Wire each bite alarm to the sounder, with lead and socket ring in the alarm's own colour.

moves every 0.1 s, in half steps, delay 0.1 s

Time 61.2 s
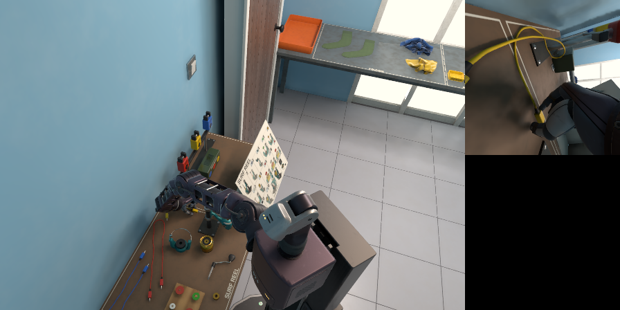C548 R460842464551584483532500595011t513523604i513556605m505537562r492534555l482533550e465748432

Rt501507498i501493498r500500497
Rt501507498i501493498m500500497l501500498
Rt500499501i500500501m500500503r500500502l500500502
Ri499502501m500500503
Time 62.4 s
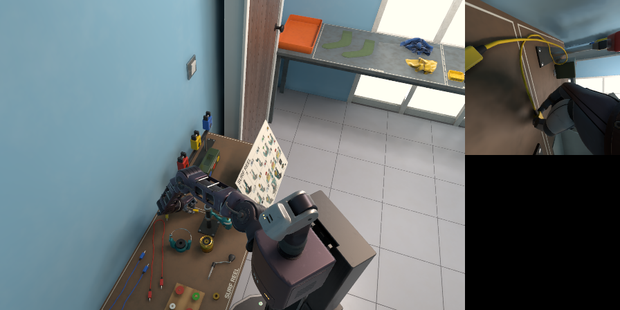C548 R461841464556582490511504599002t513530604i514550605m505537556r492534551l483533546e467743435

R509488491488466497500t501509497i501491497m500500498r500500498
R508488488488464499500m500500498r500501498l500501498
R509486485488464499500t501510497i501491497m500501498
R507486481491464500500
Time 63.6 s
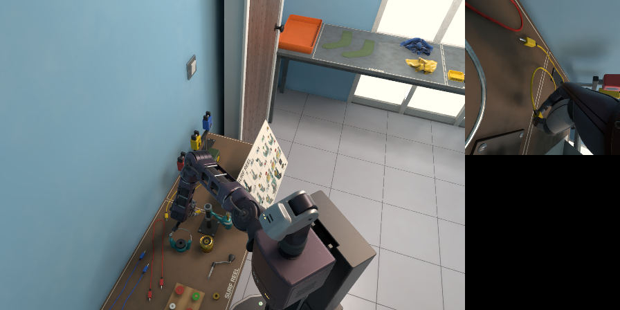C548 R464834456558579519448518584001t513530604i513550605m506538553r491536547l482535543e474733444

Ri502486495
Rt501514495
Ri502486494
Ri503485494
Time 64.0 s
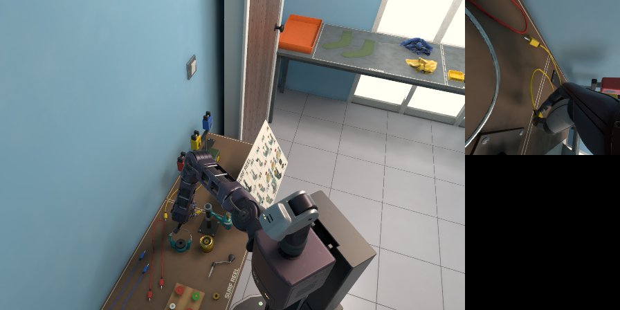C548 R464834455558579521446518582001t513530604i513550605m506538553r491536547l482535543e474733444

R499496498t501515494
R499486498e503490501
R499470498i502484493e501472502
R502454499t502515494e503460503
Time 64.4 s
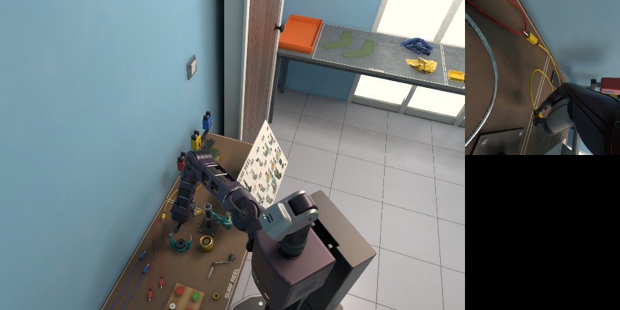C548 R464832455558579521446518582001t513531604i514550605m506538553r491536547l482535543e474730444

R501450497t502516494e506456504
R504454498i503483493e503458501
R502456499e499456498
R499456498e497456497
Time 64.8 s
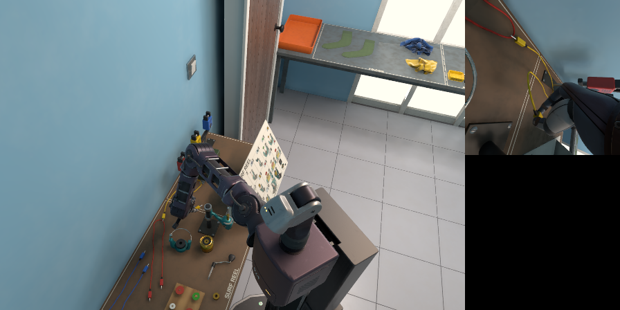C548 R464822455558579521446518582001t513530604i513549605m506538553r491536547l482535543e475721445

R501464497e493462494
R501480497e493478494
hold
hold
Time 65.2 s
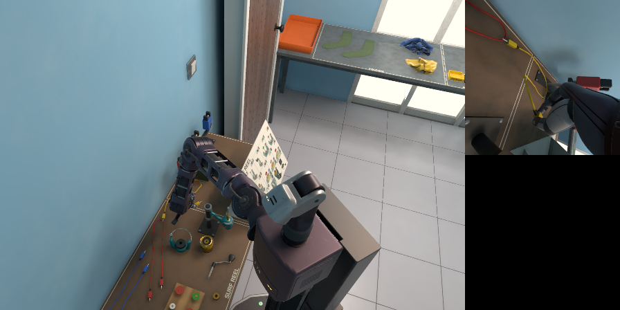C548 R464817455558579521446518582001t513530604i513549605m506538553r491536547l482535543e474715444

hold
hold
hold
B498498501
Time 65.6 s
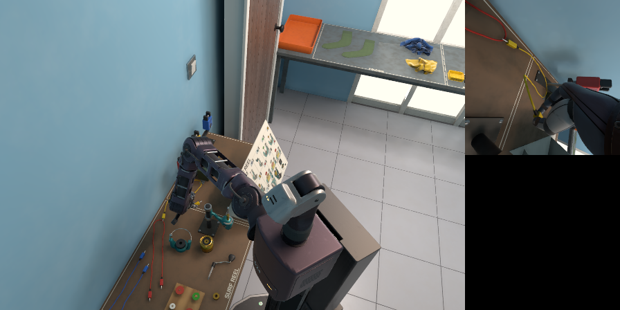C548 R464817455558579521446518582001t513530604i513549605m506538553r491536547l482535543e474715444

B492493501
B484486500
B476479500
B469473500
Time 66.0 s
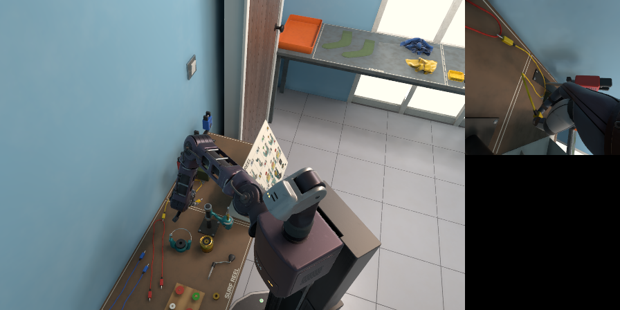C548 R466816462558579521446518582001t513530604i513549605m506538553r491536547l482535543e477715451

B463468500
B458463499
B454459500
B450456500
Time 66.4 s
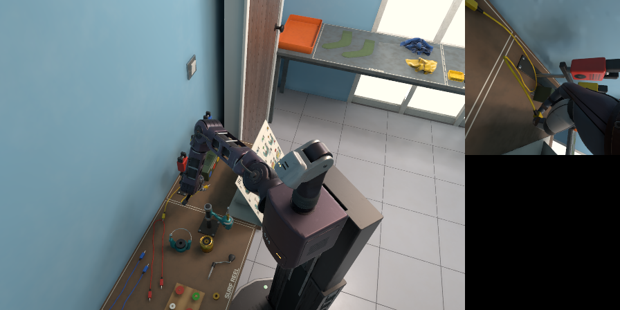C548 R475816484558579521446518582001t513530604i513549605m506538553r491536547l482535543e485715473

B449456500
B447454499
B449455500
B449455500
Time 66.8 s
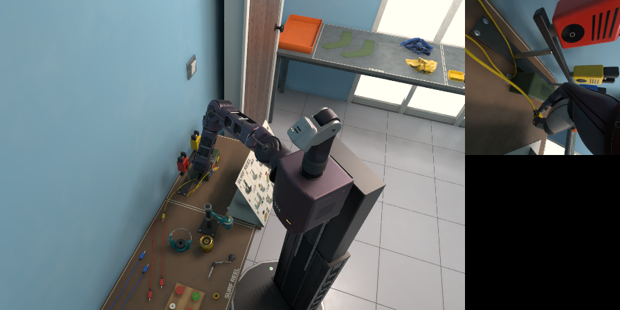C548 R486817512558579521446518582001t513530604i513549605m506538553r491536547l482535543e496715501

B452458500
B456461500
B461465500
B467471500
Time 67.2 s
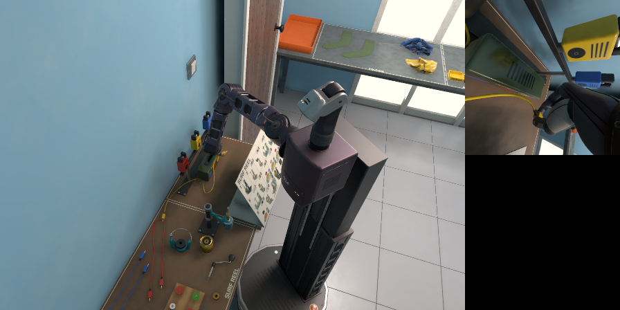C548 R495817537558579521446518582001t513530604i513549605m506538553r491536547l482535543e505715525

B473477499
B480483500
B488489500
hold
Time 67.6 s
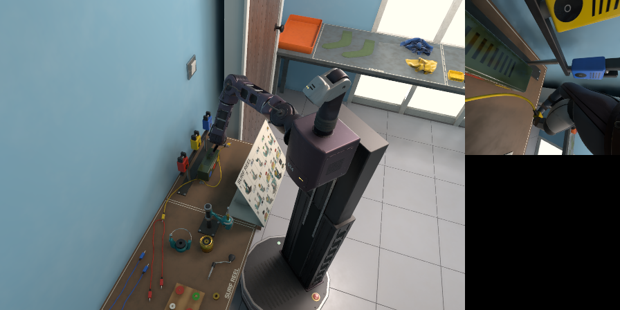C548 R499817548558579521446518582001t513530604i513549605m506538553r491536547l482535543e509715536

hold
hold
hold
hold
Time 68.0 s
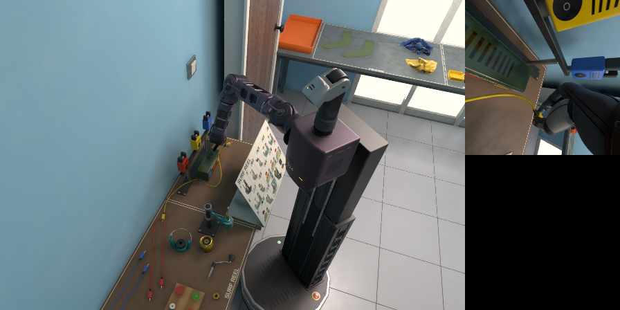C548 R499816547558579521446518582001t513530604i513549605m506538553r491536547l482535543e509715536

hold
hold
Rt503517494
hold
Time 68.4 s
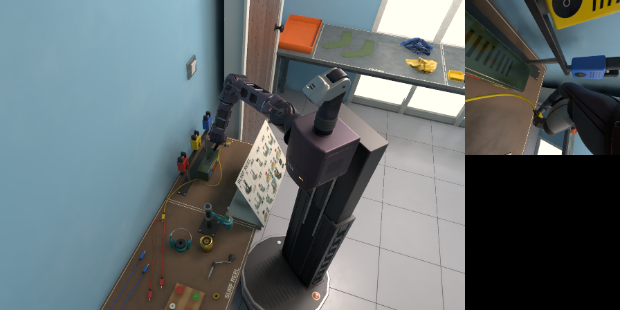C548 R499817548558579521446518582001t513530604i513549605m506538553r491536547l482535543e509715536

hold
hold
R505504496500494500500
R507508490499488498500
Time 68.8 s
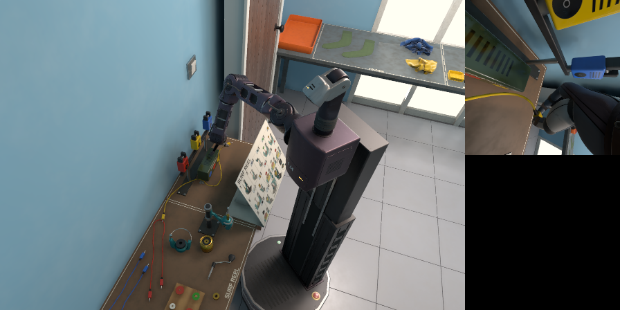C548 R499817547557579522445518582001t514530604i513549605m506538553r491536547l482535543e509716536

R509512487499482498500
R511514486499476498500
R513516485497470497500
R515516484494468496500
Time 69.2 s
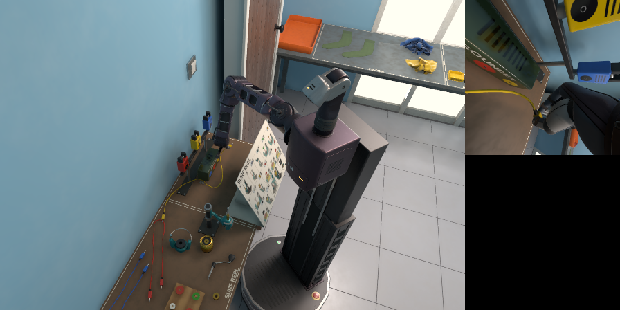C548 R501820545555578530433520571001t514530604i513549605m506538553r491536547l482535543e508717536

R513516485490466498500
R514514487488466499500
R512512488488466499500
R508510490488466497500
